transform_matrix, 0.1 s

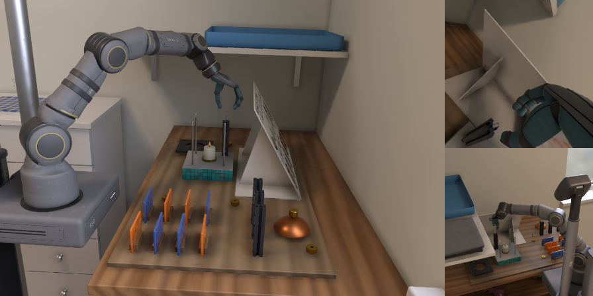R 482 386 1029, 1 1 -100, 100 7 1, 35, tips 13 15 104, 21 64 105, 6 63 105. Base. Camera 544 -898 1344, -5 94 -34, 100 7 3
matrix: -0.071 0.997 0.013 0.482 0.997 0.071 0.011 0.386 0.010 0.013 -1.000 1.029; gripper: 0.035; thumb: 0.013 0.015 0.104; index: 0.021 0.064 0.105; middle: 0.006 0.063 0.105
base: 0.000 0.000 0.000

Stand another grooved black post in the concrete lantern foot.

matrix: -0.070 0.997 0.011 0.492 0.998 0.070 0.010 0.350 0.009 0.012 -1.000 1.080; gripper: 0.038; thumb: 0.012 0.015 0.104; index: 0.020 0.065 0.105; middle: 0.006 0.065 0.105
